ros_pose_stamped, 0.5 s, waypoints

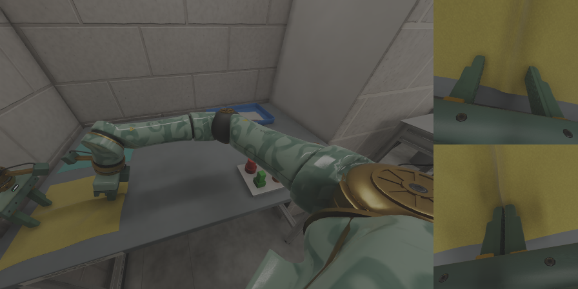R 604 -2 16, 15 31 -94, 89 -45 -1, 2. L 686 158 17, -1 -2 -100, -89 45 0, 50. Base. Camera 204 -60 418, 55 -54 -63, -70 -71 0
right_pose: {position: {x: 0.6036, y: -0.0023, z: 0.0157}, orientation: {x: -0.838, y: -0.518, z: -0.146, w: 0.093}}
right_gripper: {position: 0.0020}
left_pose: {position: {x: 0.6865, y: 0.1582, z: 0.0171}, orientation: {x: 0.522, y: -0.853, z: 0.005, w: 0.007}}
left_gripper: {position: 0.0496}
base: {forward: 0.0000, left: 0.0000, turn_left: 0.000}

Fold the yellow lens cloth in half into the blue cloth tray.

right_pose: {position: {x: 0.6041, y: -0.0023, z: 0.0121}, orientation: {x: -0.838, y: -0.518, z: -0.145, w: 0.093}}
right_gripper: {position: 0.0031}
left_pose: {position: {x: 0.6873, y: 0.1582, z: 0.0081}, orientation: {x: 0.522, y: -0.853, z: 0.006, w: 0.006}}
